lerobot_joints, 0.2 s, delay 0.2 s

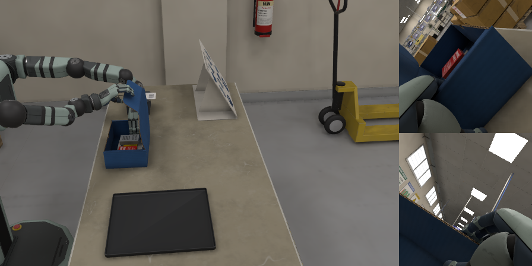R joints 113 42 50 112 -31 47 -74, 626 -80 266, 77 42 -49, 54 0 84, 30, tips 13 18 104, 18 60 106, 3 61 105, -10 61 102. L joints 89 8 69 27 49 -60 -139, 614 66 23, -1 -17 -99, 1 99 -17, 30, tips 12 -18 104, 18 -60 105, 3 -61 105, -11 -60 102. Torso joints 718. Base. Camera 823 -1608 975, 5 86 -50, 100 -6 -1
{"right_j1.pos": 113.4, "right_j2.pos": 41.7, "right_j3.pos": 50.3, "right_j4.pos": 112.2, "right_j5.pos": -30.5, "right_j6.pos": 47.0, "right_j7.pos": -73.9, "right_grip.pos": 37, "right_thumb_x.pos": 12.5, "right_thumb_y.pos": 17.8, "right_thumb_z.pos": 104.4, "right_index_x.pos": 17.8, "right_index_y.pos": 60.5, "right_index_z.pos": 105.6, "right_middle_x.pos": 2.8, "right_middle_y.pos": 60.6, "right_middle_z.pos": 104.7, "right_ring_x.pos": -10.3, "right_ring_y.pos": 60.9, "right_ring_z.pos": 102.4, "left_j1.pos": 88.8, "left_j2.pos": 7.6, "left_j3.pos": 68.7, "left_j4.pos": 26.5, "left_j5.pos": 48.6, "left_j6.pos": -59.9, "left_j7.pos": -138.5, "left_grip.pos": 37, "left_thumb_x.pos": 12.3, "left_thumb_y.pos": -17.8, "left_thumb_z.pos": 104.2, "left_index_x.pos": 17.8, "left_index_y.pos": -60.1, "left_index_z.pos": 105.3, "left_middle_x.pos": 3.4, "left_middle_y.pos": -61.0, "left_middle_z.pos": 105.2, "left_ring_x.pos": -11.1, "left_ring_y.pos": -60.4, "left_ring_z.pos": 102.5, "t1.pos": 717.5, "forward.pos": 0.0, "left.pos": 0.0, "turn_left.pos": 0.0}

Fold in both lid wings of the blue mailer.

{"right_j1.pos": 117.8, "right_j2.pos": 44.5, "right_j3.pos": 51.9, "right_j4.pos": 117.5, "right_j5.pos": -22.8, "right_j6.pos": 49.0, "right_j7.pos": -69.6, "right_grip.pos": 37, "right_thumb_x.pos": 13.0, "right_thumb_y.pos": 17.1, "right_thumb_z.pos": 104.4, "right_index_x.pos": 17.7, "right_index_y.pos": 60.3, "right_index_z.pos": 105.6, "right_middle_x.pos": 3.7, "right_middle_y.pos": 60.5, "right_middle_z.pos": 105.7, "right_ring_x.pos": -10.4, "right_ring_y.pos": 61.0, "right_ring_z.pos": 102.3, "left_j1.pos": 92.9, "left_j2.pos": 9.3, "left_j3.pos": 70.8, "left_j4.pos": 30.1, "left_j5.pos": 52.9, "left_j6.pos": -58.8, "left_j7.pos": -138.8, "left_grip.pos": 38, "left_thumb_x.pos": 13.0, "left_thumb_y.pos": -17.2, "left_thumb_z.pos": 104.0, "left_index_x.pos": 17.8, "left_index_y.pos": -60.3, "left_index_z.pos": 105.4, "left_middle_x.pos": 3.5, "left_middle_y.pos": -61.4, "left_middle_z.pos": 105.5, "left_ring_x.pos": -11.0, "left_ring_y.pos": -60.6, "left_ring_z.pos": 102.5, "t1.pos": 718.0, "forward.pos": -0.1, "left.pos": 0.0, "turn_left.pos": 0.0}
